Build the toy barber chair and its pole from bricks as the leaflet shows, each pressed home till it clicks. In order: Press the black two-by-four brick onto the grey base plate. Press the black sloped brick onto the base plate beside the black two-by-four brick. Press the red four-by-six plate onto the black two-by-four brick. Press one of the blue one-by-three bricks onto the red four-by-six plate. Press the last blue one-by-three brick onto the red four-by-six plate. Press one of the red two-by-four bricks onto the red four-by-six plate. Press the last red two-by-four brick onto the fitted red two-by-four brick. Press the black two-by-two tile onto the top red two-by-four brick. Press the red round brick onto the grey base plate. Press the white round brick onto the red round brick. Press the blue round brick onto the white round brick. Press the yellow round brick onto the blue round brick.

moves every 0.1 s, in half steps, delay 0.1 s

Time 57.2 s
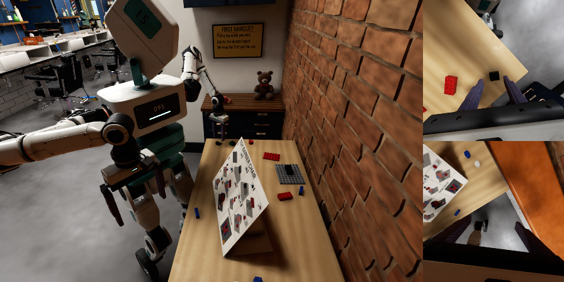C532 R445627363500600500428500431128e370571360 L505694567500600500427500569058e471563589

L496514503e524500500
Le518498499
L500502500
Le510498498
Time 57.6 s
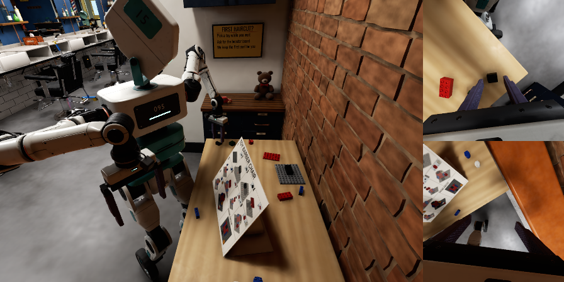C532 R445627363500600500428500431128e370571360 L504696567500600500427500569058e474563589

hold
hold
hold
L502512498e516508501
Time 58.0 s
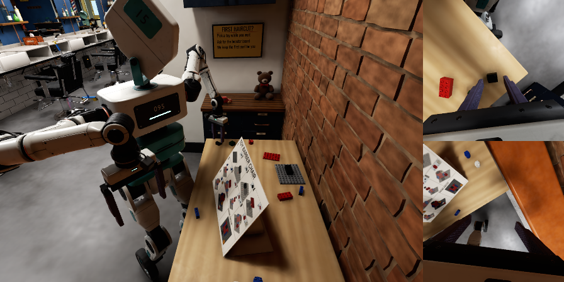C532 R445627363500600500428500431128e370571360 L504696567500600500427500568058e475563589

L501526496500502500500e531516503
L501528496e531520503
L501522496e521518503
L500512498e511510502
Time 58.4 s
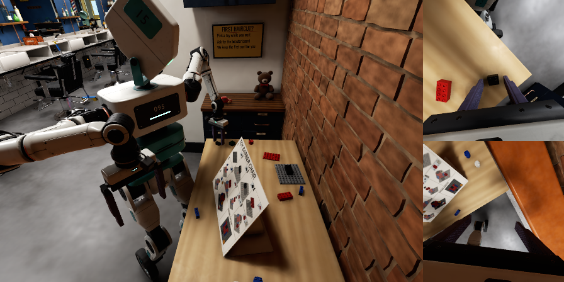C532 R445627363500600500428500431128e370571360 L505701566500600500428500569058e480566590

Le502502502
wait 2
L500500500500500500460
L500500500500500500460
L500500500500500500460
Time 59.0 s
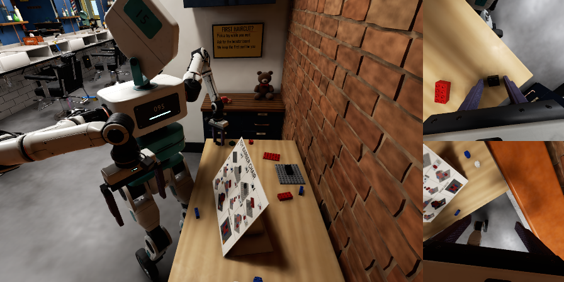C532 R445627363500600500428500431128e370571360 L505702566500600500428500569058e482567590

hold
L500500500500500500460
L500500500500500500469
hold
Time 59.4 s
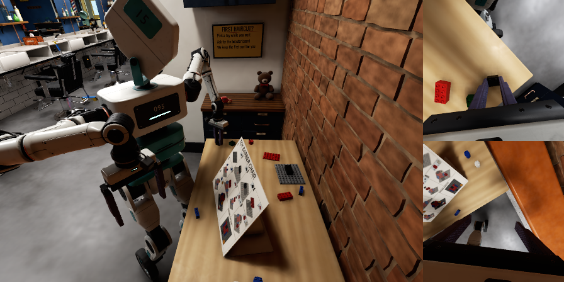C532 R445627363500600500428500431128e370571360 L505702566500600500428500569030e482567590

hold
L505480495e512476490
L514462485500498500500e525458480
L529462469500488500500e524470484
L545470454500478500500e515496495
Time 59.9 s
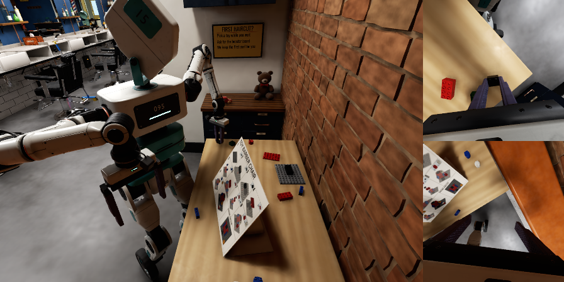C532 R445627363500600500428500431128e370571360 L507697564500600500426500568030e484562588

L549480451500470500500e513516504
L545488454500464500500e514526508
L542492458500462500500e515532508
L542494458500462500500
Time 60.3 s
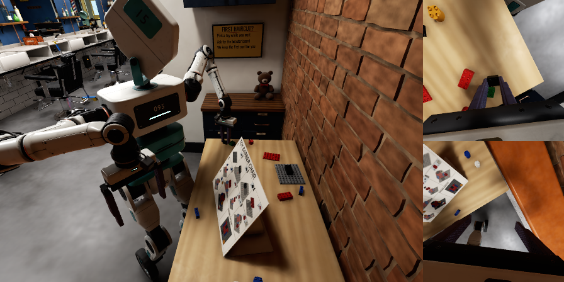C532 R445627363500600500428500431128e370571360 L517693554500600500412500548030e488564588

L542496458500462498500
L542498460500462498500
L544498460500462500500
L544496458500462500500e536536496
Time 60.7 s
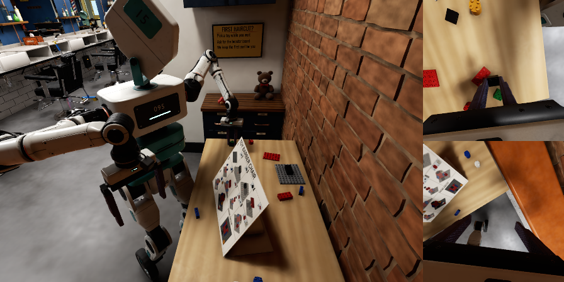C532 R445627363500600500428500431128e370571360 L526692545500600500402500521030e493571588

L542498460500462500500e535536494
L542498460500462500500e537532492
L542498458500462498500
L542498458500462498500
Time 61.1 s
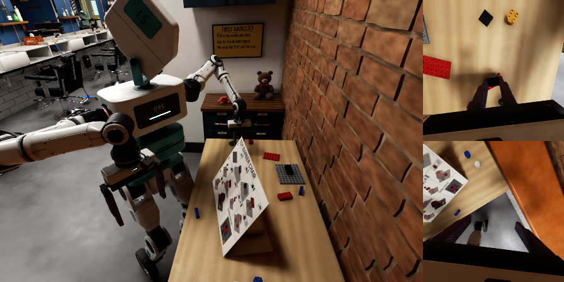C532 R445627363500600500428500431128e370571360 L536691536500600500400500492030e502578587

L542498460500462500500
L542498458500462500500
L542498458500462500500
L542498460500462500500
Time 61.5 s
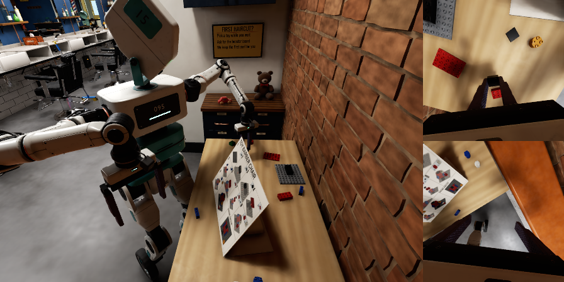C532 R445627363500600500428500431128e370571360 L545691527500600500407500463030e511584583

L542498460500462500500
L544498458500462498500
L542498458500462498500
L542498458500462500500
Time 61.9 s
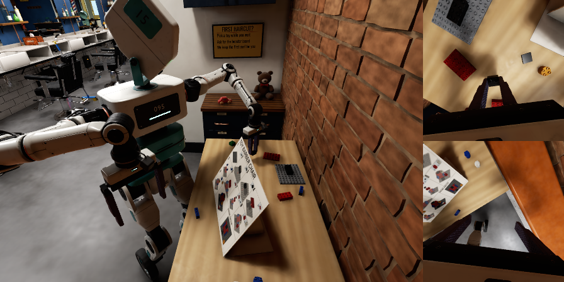C532 R445627363500600500428500431128e370571360 L555690517500600500424500435030e522589575

L542496460500462500500
L542496460500462498500
L542498460500462498500
L544498458500462500500
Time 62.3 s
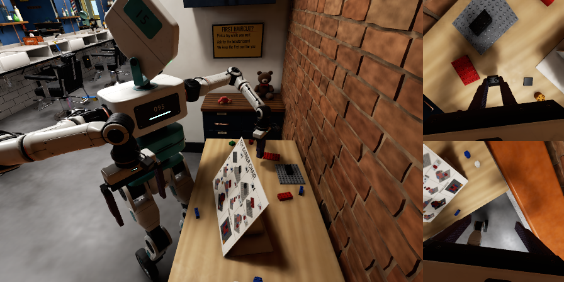C532 R445627363500600500428500431128e370571360 L563690509500600500443500418030e528592570

L542500458500462500500
L542500458500462498500
L542500460500462498500
L544502460500464498500
